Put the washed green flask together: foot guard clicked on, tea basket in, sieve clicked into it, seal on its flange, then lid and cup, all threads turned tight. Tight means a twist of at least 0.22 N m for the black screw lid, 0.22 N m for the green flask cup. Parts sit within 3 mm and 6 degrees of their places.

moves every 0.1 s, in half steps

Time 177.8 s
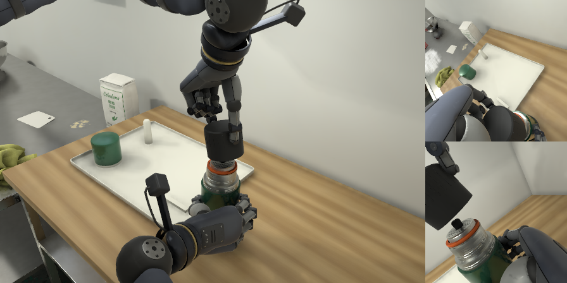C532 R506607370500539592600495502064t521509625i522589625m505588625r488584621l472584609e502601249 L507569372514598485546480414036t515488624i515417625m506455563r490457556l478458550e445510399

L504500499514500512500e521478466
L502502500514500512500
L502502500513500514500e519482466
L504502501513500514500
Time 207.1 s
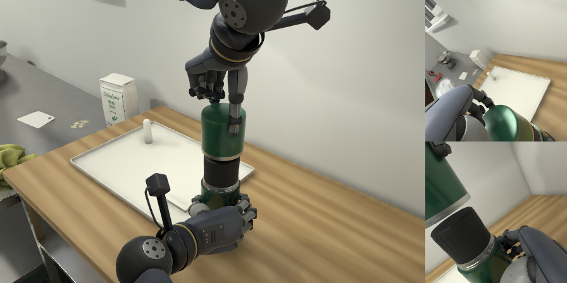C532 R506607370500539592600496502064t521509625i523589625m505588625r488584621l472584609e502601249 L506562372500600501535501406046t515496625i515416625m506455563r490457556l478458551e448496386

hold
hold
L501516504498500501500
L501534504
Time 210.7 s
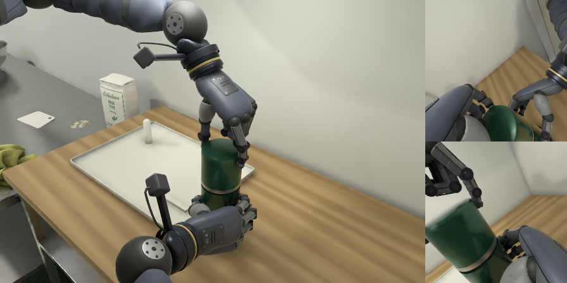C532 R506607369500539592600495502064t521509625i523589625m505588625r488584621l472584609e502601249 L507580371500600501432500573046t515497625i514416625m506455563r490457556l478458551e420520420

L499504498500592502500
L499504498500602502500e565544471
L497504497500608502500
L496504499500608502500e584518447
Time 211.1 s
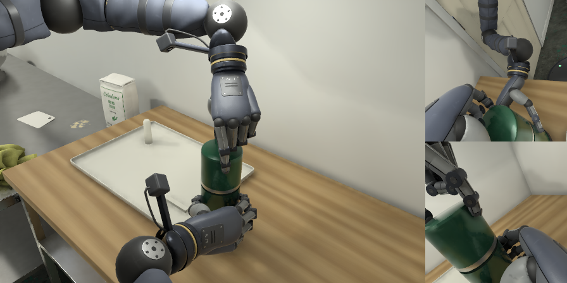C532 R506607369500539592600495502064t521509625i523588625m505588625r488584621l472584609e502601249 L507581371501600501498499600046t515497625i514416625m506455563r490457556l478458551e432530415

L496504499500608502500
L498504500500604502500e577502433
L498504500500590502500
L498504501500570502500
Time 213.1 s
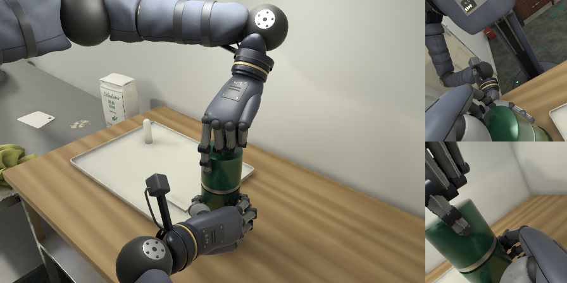C532 R506607369500539592600496502064t521509625i523589625m505588625r488584621l472584609e502602249 L506581370500600501547499588060t515507625i515406625m506456565r490457557l478459551e447532403

L503498503500410500500t500503500m500500506r500502504l500502504
L503498503500400500500t499497500m500500506r500501507l501502506e425492559
L504500501500396500500t500496500m500501505r500501505
L504500501498396500500t500496500m500501504r500501505l501500504e418470547
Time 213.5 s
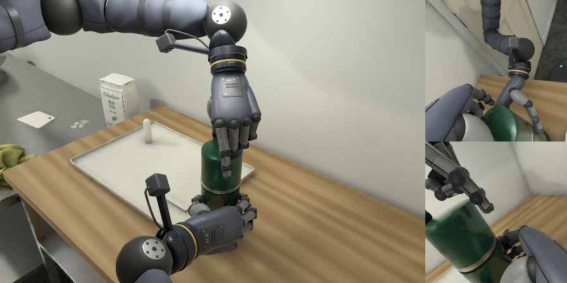C532 R506607370500539592600495502064t521509625i523589625m505588625r488584621l472584609e502602249 L507581371499600501476499597061t515505625i515402625m506456573r490459564l479461558e432530415

L503498503499396498500r500500502l500500502
L501498502500400498500r500500501e439438522
L502498500499412498500e457426506
L502500500499424498500
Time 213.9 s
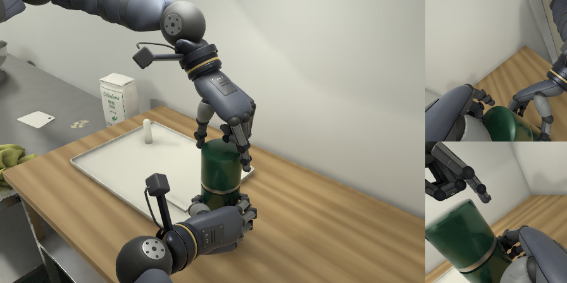C532 R506607370500539592600495502064t521509625i523589625m505588625r488584621l472584609e502602249 L507580371500600501424499565060t515504624i515402625m506457574r490460566l478461559e419518419

L503502503500432500500
L503500503500434500500
L502500500500436500500e508450477
L500500500498436500500e508488492
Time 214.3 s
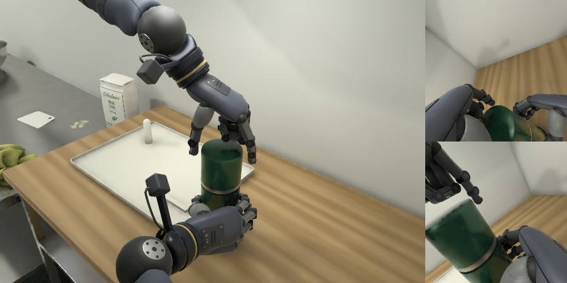C532 R506607369500539592600495502064t521509625i523589625m505588625r488584621l472584609e502602249 L507581371500600501401500517060t515504624i515402625m506457574r490460566l478461559e419504415

L501500502500428500500e517510496
L503500505500418500500
L503500503500410500500
L503500503500402500500e566480453
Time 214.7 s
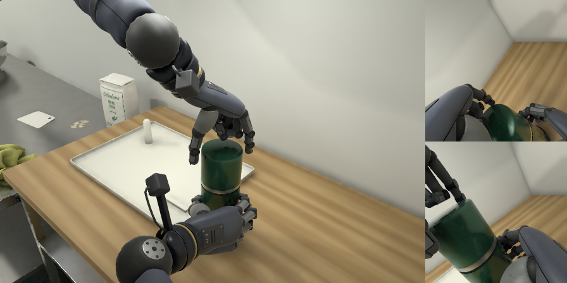C532 R506607370500539592600495502064t521509625i523589625m505588625r488584621l472584609e502602249 L507580371500600500410500457060t515504624i515402625m506457574r490460566l478461559e425505412

L501500502500396500500
L501502502502394500500
L500502502502394500500e574500436
L500502502500394502500
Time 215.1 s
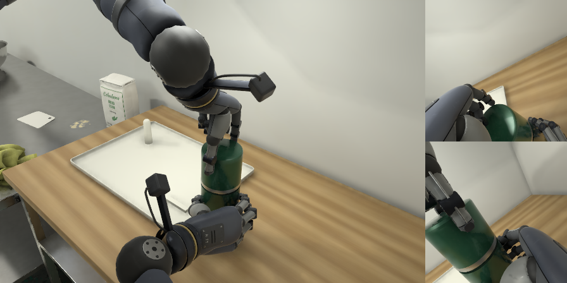C532 R506607370500539592600495502064t521509625i523589625m505588625r488584621l472584609e502602249 L507580372501600500465501406060t515504624i515402625m506457574r490460566l478461559e440503400

L498500500500400502500e560512443
L498502500500414502500
L498502500500436500500
L500502500500466500500
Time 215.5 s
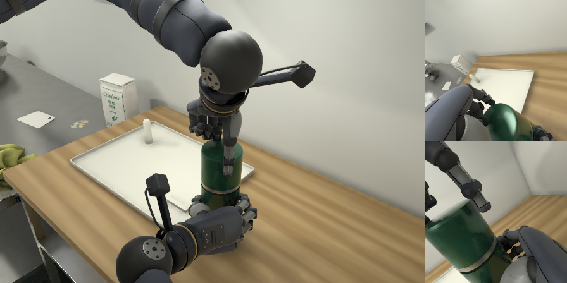C532 R506607370500539592600496502064t521509625i523589625m505588625r488584621l472584609e502602249 L506580372501600500520500402060t515504624i515402625m506457574r490460566l478461559e450506391

L500502502500488502500
L500500502
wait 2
Lt500497500i500503500
Rt500553483i497470496 Lt500494500i500506500
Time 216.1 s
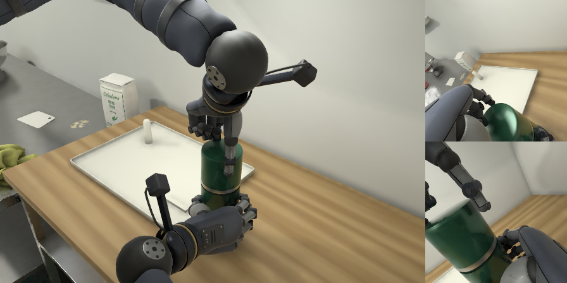C532 R506607370500539592600496502064t521509625i523589625m505588625r488584621l472584609e502602249 L506580372500600500523500403057t515503624i515404625m506457574r490460566l478461559e451507390

Li500506500
Lt500494500i500506500
Lt500494500i500506500
Lt500494500i500506500
Lt500498500i500501500
Lt500493500i500507500
Lt501485500i501516500m500500497r500500497l501499498
Lt501476499i502524499
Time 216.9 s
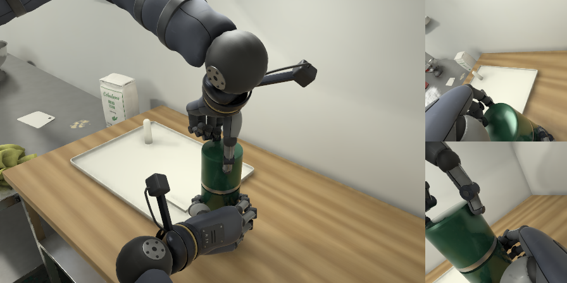C532 R506607370500539592600495502064t521509625i522589625m505588625r488584621l472584609e502602249 L506580372500600500522500403045t515495624i515412625m506457573r490460565l479461559e451507390

L502500500500502500500m500500497r500500497l501499497
L502500500500516500500t501476498i502524498m500500497r500500497
L501502502500536500500m500500497r500500497l500500498
L501502502500560500500m500500497r500500497l500500498e471480526
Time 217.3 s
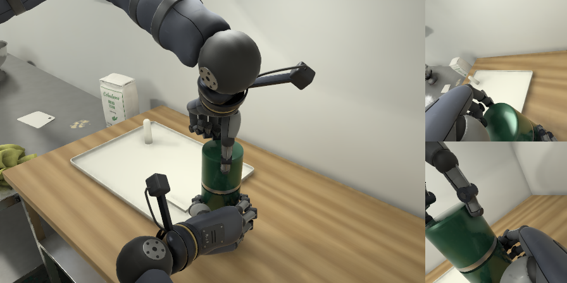C532 R506607370500539592600495502064t521509625i522589625m505588625r488584621l472584609e502602249 L506580372500600500510500400044t515494624i515413625m506457569r490460561l479460556e449506392

L501502502500580500500
L501502502500594500500m500500497r500499497l500499498
L501502502498600500500e433492559
L501502502498604500500
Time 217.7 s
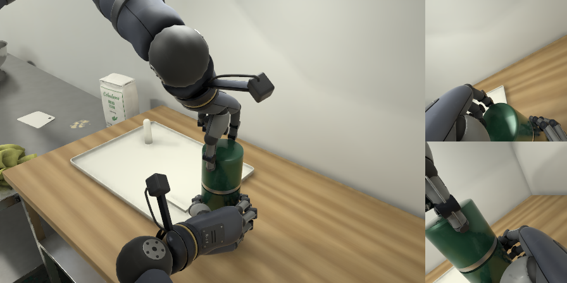C532 R506607370500539592600495502064t521509625i522589625m505588625r488584621l472584609e502602249 L507580372500600500447500415044t515494624i515413625m506457566r490459558l479459553e438503402

L500502502500604500500m500499497r499499498l500499498e423508561
L502502500500604500500
L502502500500602500500e432518547
L502502500498592500500m500499499r500499499l500500499e447506530
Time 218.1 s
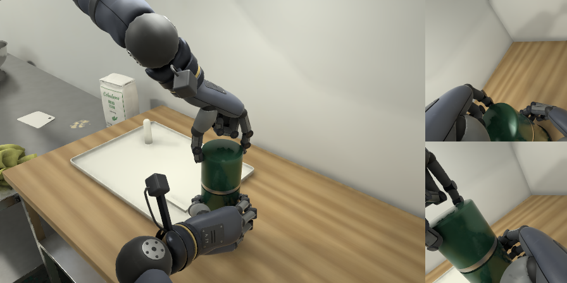C532 R506607369500539592600495502064t521509625i522589625m505588625r488584621l472584609e502602249 L507581372500600501403500476044t515494624i514413625m506456563r490458556l478458552e423505414

L502502500498576500500
L502502499498568500500
L502502500500566500500
L501502502500564500500e495532513
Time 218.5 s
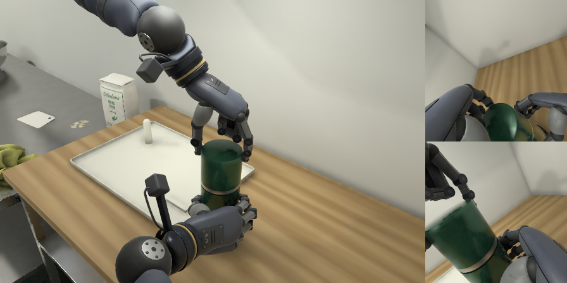C532 R506607369500539592600495502064t521509625i522589625m505588625r488584621l472584609e502602249 L507581372500600500404500528045t514494624i514413625m506455563r490458556l478458551e417509418

L502502500500564500500
L502502499500566500500
L500502500500576502500
L500502502500584500500e536562497
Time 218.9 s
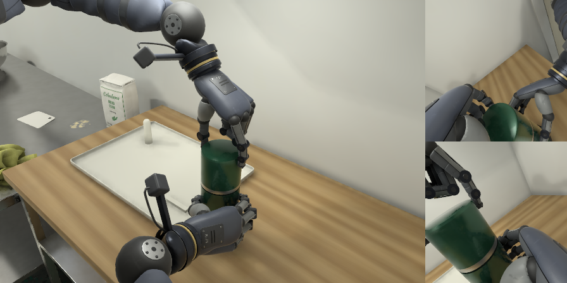C532 R506607370500539592600495502064t521509625i522589625m505588625r488584621l472584609e502602249 L507581372499600500429499570045t514494624i514413625m506455563r490458556l478458551e419521420

L500502500500594500500
L500502498500600500500e570538468
L500502498500604500500
L500502500500606500500e587518444
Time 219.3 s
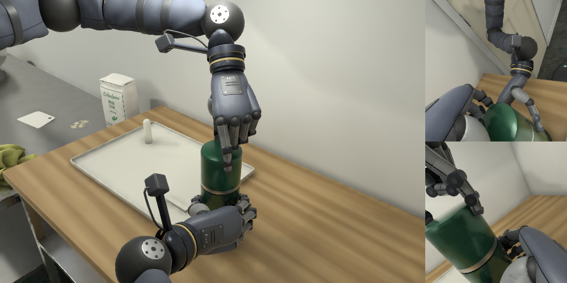C532 R506607370500539592600495502064t521509625i522589625m505588625r488584621l472584609e502602249 L507581372500600500483500598045t514494624i514413625m506455563r490458556l478458551e433530414

L500502500500606502500
L500502500502606500500e580498428
Rt499553483i499470496 L500502500502594500500
L500502502502578500500
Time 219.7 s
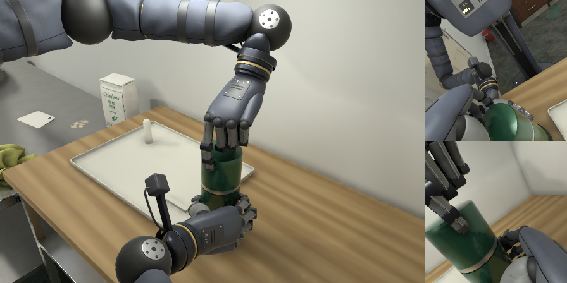C532 R506607370500539592600495502064t521509625i522589625m505588625r488584621l472584609e502602249 L507581372500600499556500583045t514494624i514413625m506455563r490458556l478458551e449531400

L499502504502550500500
L499502504502522500500
hold
hold
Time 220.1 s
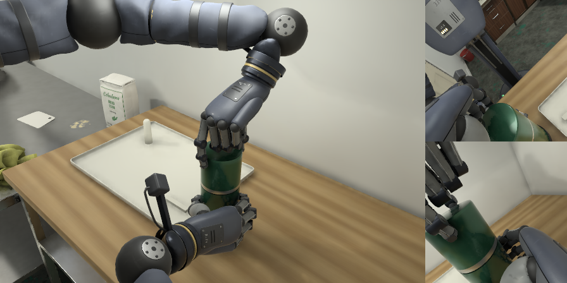C532 R506607370500539592600495502064t521509625i523588625m505588625r488584621l472584609e502602249 L507581372500600500578500562045t514494624i514413625m506455563r490458556l478458551e453531395

Lt502479498i502522498
L501500502500498500500t501491500i501510500
Lt500501500i500499500
L500502502500494500500t500502500i500498500
L500502500500484500500t500503500i500497500
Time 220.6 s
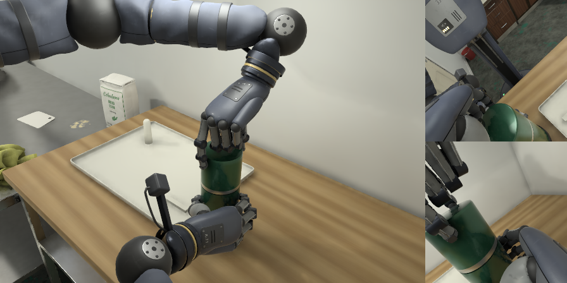C532 R506607370500539592600495502064t521509625i523589625m505588625r488584621l472584609e502602249 L507581372500600500576500565049t514496624i514411625m506455563r490458556l478458551e453531396

L498500500500472500500t501503500i500497500e480496522
L498500500500448500500t501508500i500492500m500501504r500502502l500501501
L498500500500424500500m500501506r500502506l501502505e445498556
L500502500498408500500i501495500r500500505l500501504
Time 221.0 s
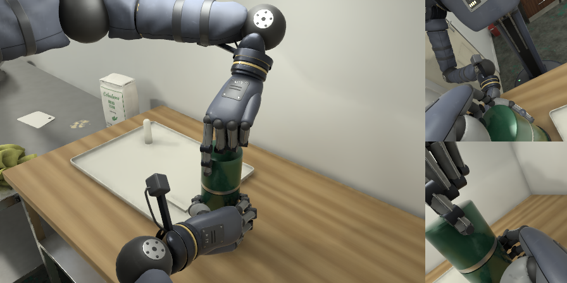C532 R506607370500539592600496502064t521509625i523589625m505588625r488584621l472584609e502602249 L506581371500600501541499591060t515504624i514403625m506456567r490460560l478460554e446531403

L500500500499398498500m500500506r500500504l501502504e416494570
L502500499499394498500m500500506r500500502l501502503
L502500500498392500500r500500502l501501503e412478554
L504500501498394500500r500500502
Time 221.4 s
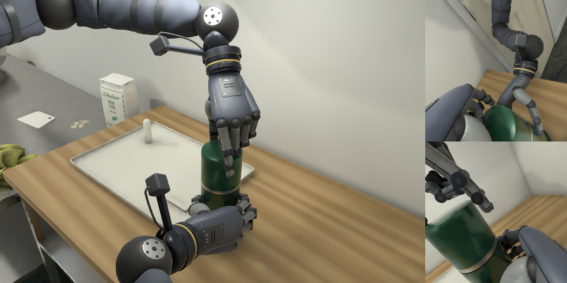C532 R506607370500539592600495502064t521509625i523589625m505588625r488584621l472584609e502602249 L507581371500600500475499597061t515505624i515402625m506456573r490459563l479462557e429528416

L504500501500398500500r500500502e436446525
L502500500499410498500r500500502l500500502e454430509
L502498500499422498500r500500502
L502500500498430500500e488418481
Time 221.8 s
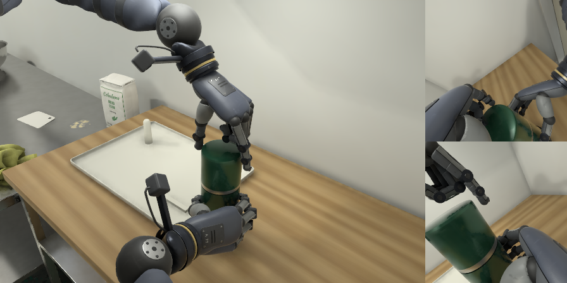C532 R506607370500539592600495502064t521509625i523589625m505588625r488584621l472584609e502602249 L507581371500600500416500555061t515505624i515402625m506456574r490459565l479461560e418515419

L502500500500434500500r500501501
L502500500500438500500
L502500500500440502500e512456476
L501502502500436502500e513504497
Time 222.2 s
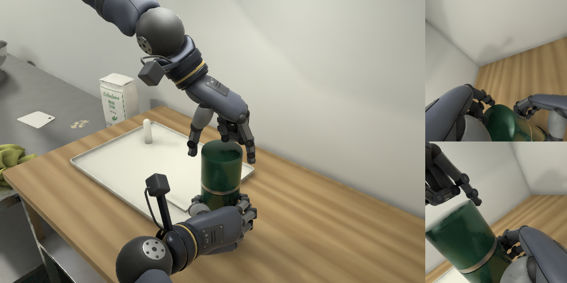C532 R506607369500539592600496502064t521509625i523589625m505588625r488584621l472584609e502602249 L507581371499600500401499512061t515505624i515402625m506456574r490460566l479461560e420500413

L503502505500422500500e518540511
L503500505500410498500e533536500
L503500503500400498500
L502500500500396500500e572488450
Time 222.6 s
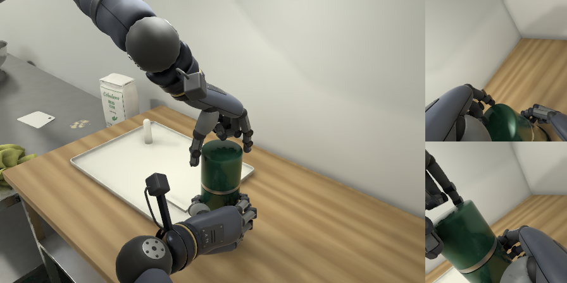C532 R506607370500539592600495502064t521509625i523589625m505588625r488584621l472584609e502602249 L507581372500600500415500448061t515505624i515402625m506456574r490460566l479461560e427505412

L502500500500392500500
L501500502500392502500e576494437
L500502502500392502500
L498502501500394502500
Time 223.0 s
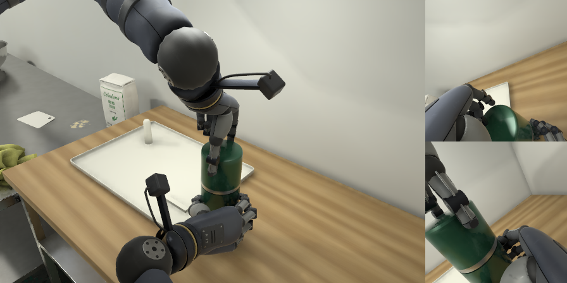C532 R506607370500539592600495502064t521509625i523589625m505588625r488584621l472584609e502602249 L507581372501600500467500406061t515505624i515402625m506456574r490460566l479461560e442504399

L498502500500406502500e552514449
L498502500500424502500e538502454
L500500500500456502500
L500500500500484502500
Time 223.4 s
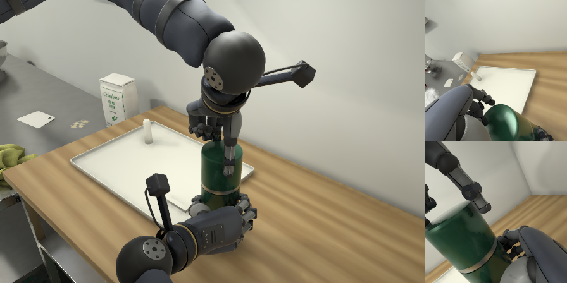C532 R506607370500539592600496502064t521509625i523589625m505588625r488584621l472584609e502602249 L506581372500600500522500402061t515505624i515402625m506456574r490460566l479461560e450506391

hold
hold
Lt500496500i500504500
Lt500494500i500505500
Li500505500
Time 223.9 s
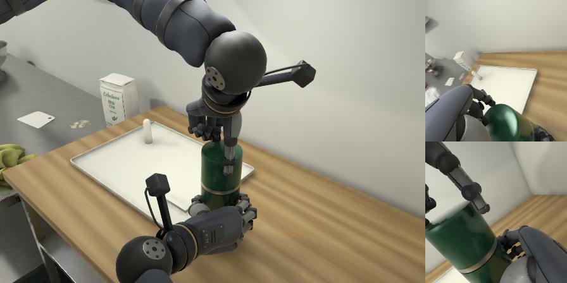C532 R506607370500539592600496502064t521509625i523589625m505588625r488584621l472584609e502602249 L506581372500600500522500402054t515500624i515406625m506456574r490460566l479461560e450506390

Lt500495500i500505500
Lt500494500i500505500
Li500505500
Lt500499500i500505500
Lt500497500i500502500
Lt500488500i500510500m500501499r500500498l500499498
Lt501479499i501518499m500500497r500500497l501500497
L501500502500502500500t501476499i501522499l501499497
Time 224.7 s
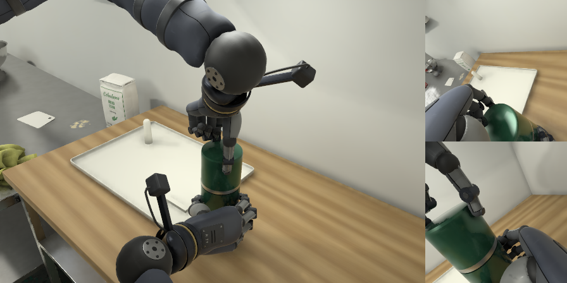C532 R506607370500539592600495502064t521509625i523589625m505588625r488584621l472584609e502602249 L506581372500600500522500402046t515495624i515413625m506456573r490460564l479461558e450506390

L501500502500520500500t502475498i502523498m500500497r500500497l501499497
L501500502500542500500i502523498m500500497r500500497
L501502502500566500500t501475498m500500497l500500498
L503502503500584500500m500500497r500500497l500500498e455480540
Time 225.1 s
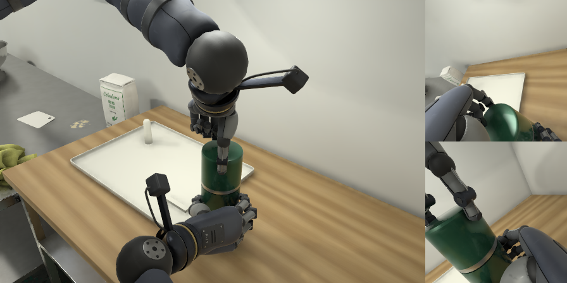C532 R506607370500539592600496502064t521509625i523589625m505588625r488584621l472584609e502602249 L506581372500600500493500400045t515495624i514413625m506456569r490460561l479460555e446505394

L504502501500596500500
L502502500500604500500m500500497r500499497l500499498e434492558
L502502500498606500500
L502502500498606500500e423510561
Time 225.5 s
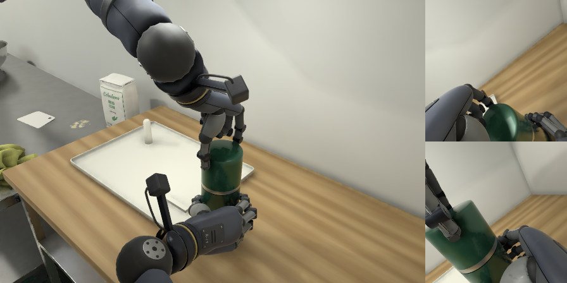C532 R506607370500539592600496502064t521509625i523589625m505588625r488584621l472584609e502602249 L507581372499600500434500424045t515495624i514413625m506456566r490460558l479459553e433503406

L502502499500604500500m500499498r500499498l500499498
L500502498500602500500e439510538
L500502498498590500500e454504526
L502502499498576500500m500500499r499498499
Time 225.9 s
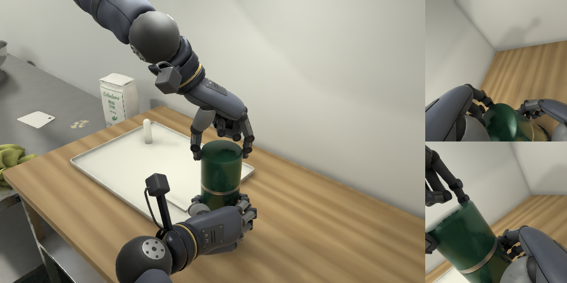C532 R506607369500539592600495502064t521509625i523589625m505588625r488584621l472584609e502602249 L507581372499600500400499497045t514494624i514413625m506455563r490459556l478458551e420505415

L502502499500568500500
L500502498500564500500e490532516
L500502500500564500500
L500500500500564500500
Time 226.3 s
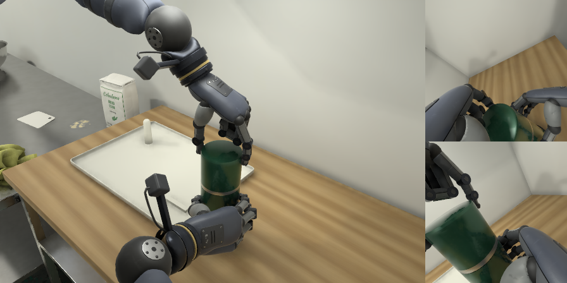C532 R506607369500539592600495502064t521509625i523589625m505588625r488584621l472584609e502602249 L507581372499600501410499543045t514494624i514413625m506455563r490457556l478458551e418511418

L500502500500566500500e512560511
L500502498500578500500
L500502498500588502500
L500502498500598502500e562550476
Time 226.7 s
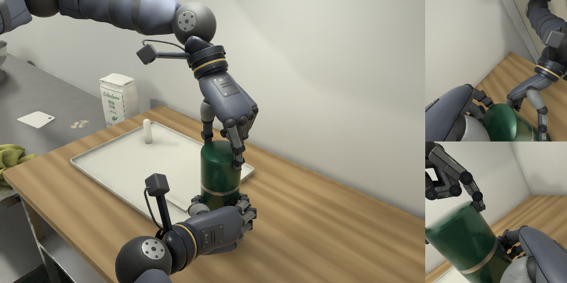C532 R506607369500539592600495502064t521509625i523588625m505588625r488584621l472584609e502602249 L507581372500600501439499579045t514494624i514413625m506455563r490457556l478458551e423525419

L498502500500604500500
L499502498500608500500e578524452
L498502500500606500500
L498502500500598500500e577504439
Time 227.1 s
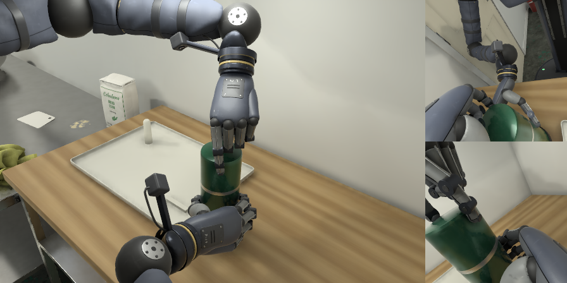C532 R506607369500539592600495502064t521509625i523588625m505588625r488584621l472584609e502602249 L507581371500600500520500598045t514494624i514413625m506455563r490457556l478458551e439531410

L498502501502586500500
L498500501501570502500
L498500501501558502500t498475498
L500502502502546500500t495475498e524494469
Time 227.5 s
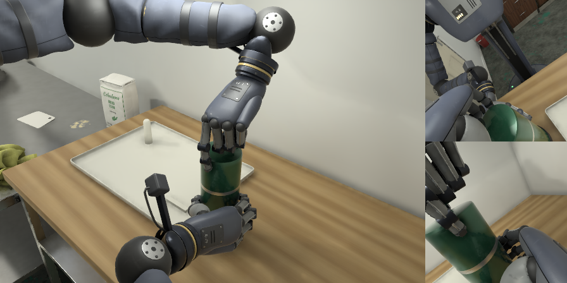C532 R506607370500539592600495502064t521509625i523588625m505588625r488584621l472584609e502602249 L506581371500600499567501575045t519495624i513414625m506455563r490457556l478458551e450531399

L500502502502534500500
L500502502504520501500t492475497i505522498
L500502502504510501500
Lt491475497
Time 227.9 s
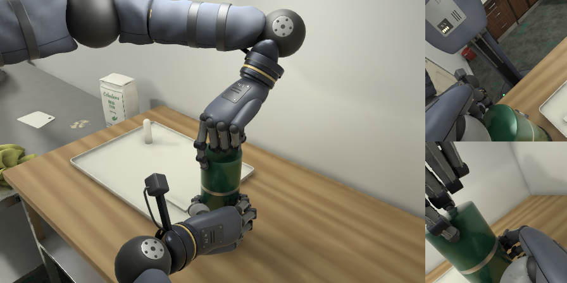C532 R506607369501539592600495501064t521509625i523588625m505588625r488584621l472584609e502602249 L506581371500600500577500564045t519495624i514414625m506455563r490457556l478458551e452531396

hold
R502500500500500500500 Lt490475497
hold
hold
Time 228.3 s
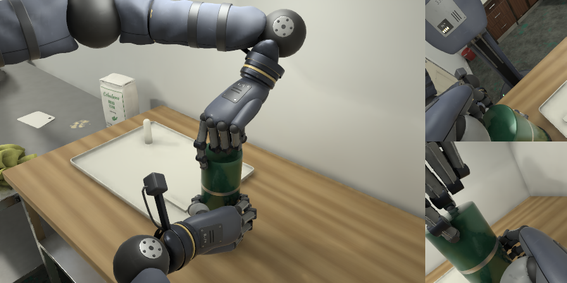C532 R506607369502539592600495500064t521509625i522588625m504588625r487583621l472584609e501603249 L506581371499600500577500564045t518495624i514414625m506455563r490457556l478458551e452531396

hold
R500500500500500500500 Lt490475497
hold
hold
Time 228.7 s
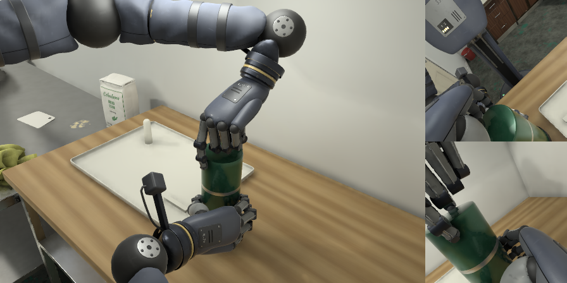C532 R506607369504539592600494498064t521509625i522589625m504588625r487583621l472584609e501603250 L506581371500600500577500564045t516495624i514414625m506455563r490457556l478458551e452531396

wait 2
Rt499531495i499483499m500490499r500496500 Lt495487500i503513500
Rt500503500i500498500m500499500r500499500 Lt499499500i500501500
Rt500499500i500501500m500501500r500501500l500502500 Lt500501500i500499500
Rt500498500i500503500m500503500r500503500 Lt500502500i500497500
Rt500498499i500504500m500504500r500504500l500504500 Lt500503500i500497500
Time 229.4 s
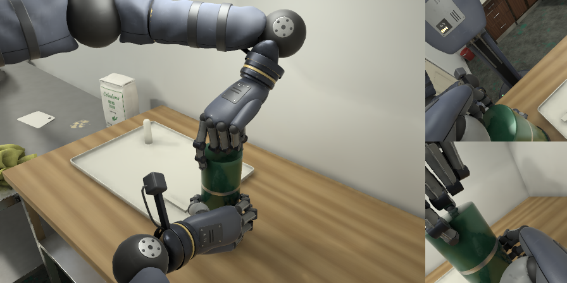C532 R506607369503539592600495499070t521505625i522591625m504590625r487585621l472586609e501603250 L506582372500600501578500563048t517497624i514412625m506455563r490457556l478458551e452530396

Rt499493499i500507500m500507500r500508500l500506499 Lt499506500i500493500m500501502r500501502l500501501
Rt497485499i500514499m500514500r501513500l500512496 Lt499512499i500487499m500501506r500502504l500502504
Rt496483499i499512499m500514500r501517500l500514494 Lt499510500m500502507r501503505l500501503
Rt496489499l500509496 Li501493500m500501507r500501506l501501505
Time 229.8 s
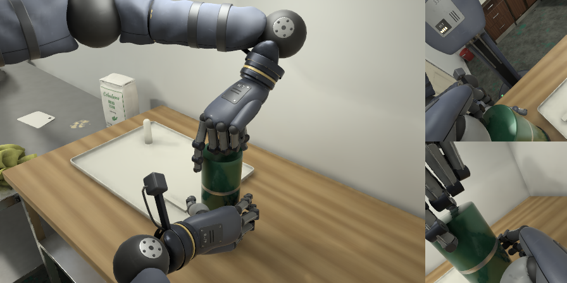C532 R506607369502539592600495500096t519492624i522605625m504603626r488599622l472597606e501603249 L506582372500600501578500563065t515508624i514400625m506457568r490459559l478460554e452531396

Rt497497500m500503500l500506497 Lt500501500m500500506
Ri500499501m500499500 Lt500499500r500500504l500500503
Ll500500502
L500494500r500500502l500500502
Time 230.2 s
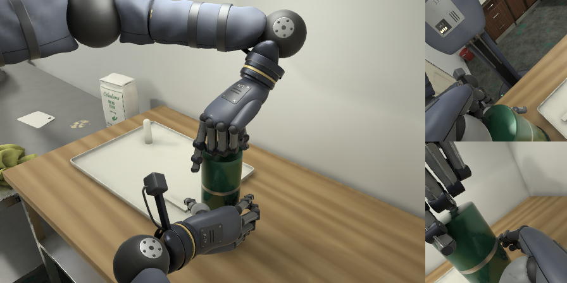C532 R506607369502539592600495500096t516489623i521604625m504605625r488605622l472603603e501603249 L506582372500600501578500563066t515509624i515398625m506457574r490460565l478460558e452530396

L500480500
R500500494500502502500 L498464500r500500501
R497500481499506504500t499501500 L494446499
R491496463499516504500 L483436496l501501501
